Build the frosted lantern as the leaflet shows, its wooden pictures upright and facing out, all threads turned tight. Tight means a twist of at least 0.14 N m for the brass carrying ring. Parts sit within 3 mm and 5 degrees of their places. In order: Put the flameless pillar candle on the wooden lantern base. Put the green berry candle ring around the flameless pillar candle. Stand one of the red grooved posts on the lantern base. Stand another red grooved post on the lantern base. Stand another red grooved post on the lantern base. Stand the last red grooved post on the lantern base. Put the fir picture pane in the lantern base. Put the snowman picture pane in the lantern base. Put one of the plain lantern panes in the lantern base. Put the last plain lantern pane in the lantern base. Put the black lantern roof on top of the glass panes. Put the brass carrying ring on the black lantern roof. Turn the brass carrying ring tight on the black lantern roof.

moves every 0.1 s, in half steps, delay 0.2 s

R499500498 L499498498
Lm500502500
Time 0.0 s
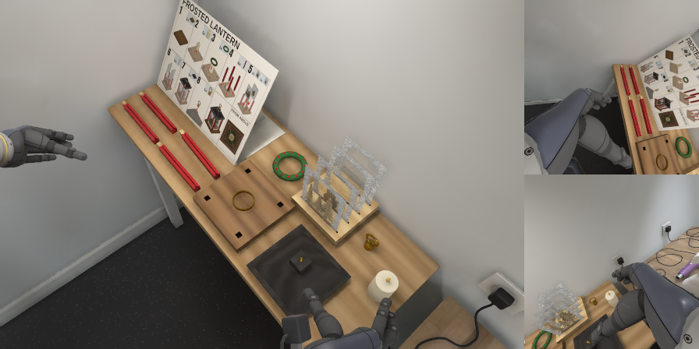C557 R531648292511558581599502485096t515488623i521606624m504606625r487607622l472604602e466682221 L404653369574563524559457432096t515512623i521394624m504394625r487393622l472396602e341666303

Li498500500m500519499r500511501l500502501
L501500497i496500500m500544485r500542494l502524507
Li495500500m501556462r502564467l506554496
Lm502542456r503552448l507562468
Li498500500m502519468r502525456l504539454
R501498497 Ll502512462
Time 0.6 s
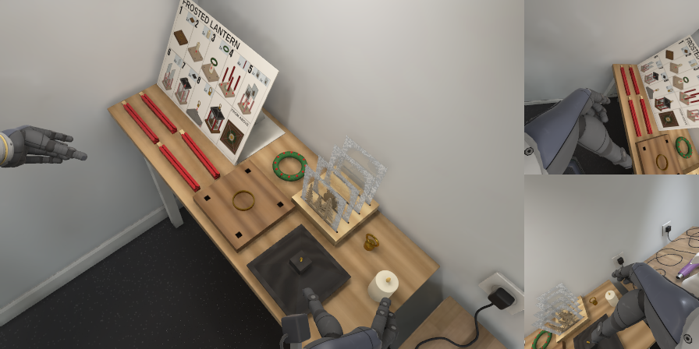C557 R531648292511558581599502485096t515488623i521606624m504606625r487607622l472604602e466682221 L404653369574563524559457432074t515512623i516395624m505452592r489457592l477449599e341667303

Lm501501494r500500495
Lm500500495r500499495l501499494
Rm500498500 Lr500500498
Ri498500500m500481499r500489501l500498501 Lr500500498l500500499
Ri496500500m500456485r500458494l502476507 Lr500500498
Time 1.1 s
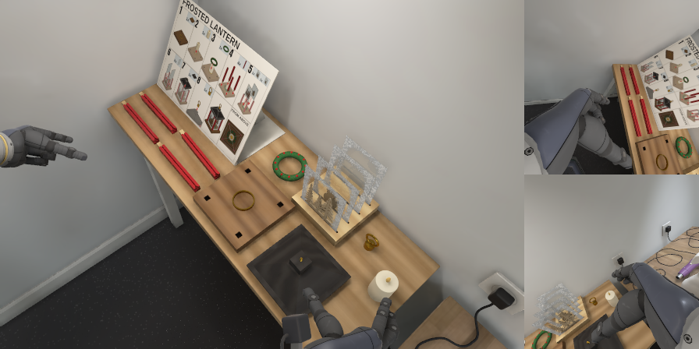C557 R532647292511558581599502485096t515488623i521606624m504606625r487607622l472604602e466682222 L404653369574563524559457432072t515512623i516395624m506456575r490460568l479461560e341667303

Ri495500500m502444462r502436467l506446496 Lr500500498
Rm502458456r503448447l507438468
Ri498500500m502481468r502475456l504461454 Lr500500499
Rl502488462
Rm500499493
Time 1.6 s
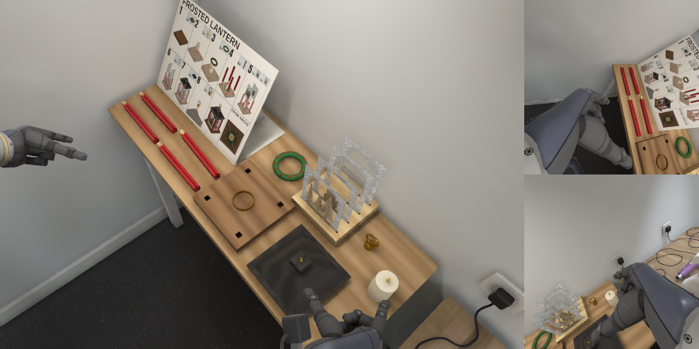C557 R531647292511558581599502485071t515488623i516604624m506544580r490539572l478538570e466682222 L404653369574563524559457432072t515512623i516395624m506456574r490460566l479461560e341667303

Rm500500495r500501495l501501494
R501494497e499494498 L499492498
R501480497l500500499e499480498 L499478498e500480500
R499464498e499464498 L501464497e500466500
R498456496e501458502 L501456497e500458500
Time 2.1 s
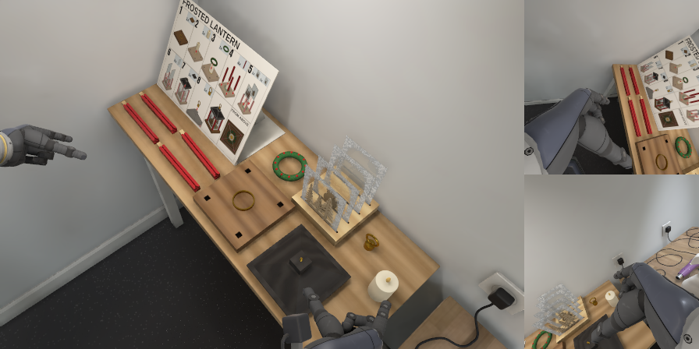C557 R532646292511558581599502485071t515488623i516605624m506544574r490540567l479539560e466680222 L404651369574563524559457432072t515512623i516395624m506456574r490460566l479461560e341665303

R500456496e500458500 L500456496e500458500
R501466497e498464496 L498466496e501466497
R499484498e497480495 L499482498e501482497
R501496497
hold
